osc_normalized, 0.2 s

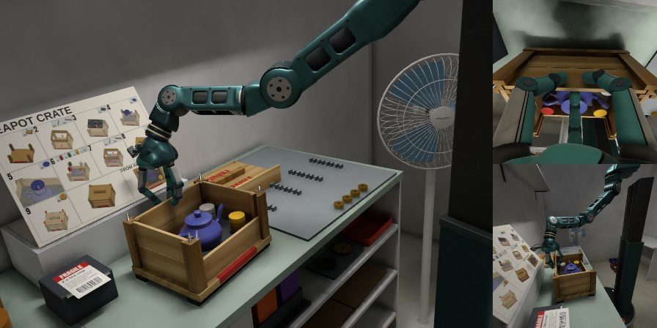R 462 435 151, -10 -1 -100, -14 -99 2, 27, tips 0 -22 153, 19 11 153, -19 11 152. Base. Camera -505 752 619, 81 -46 -37, -53 -84 -11

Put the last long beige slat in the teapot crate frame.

[0.059, -0.078, 0.150, 0.000, 0.000, 0.000, 0.64, 0.000, 0.000, 0.000, 0.000, 0.000, 0.000, 0.000, 0.000, 0.000, 0.000, 0.000, 0.000]
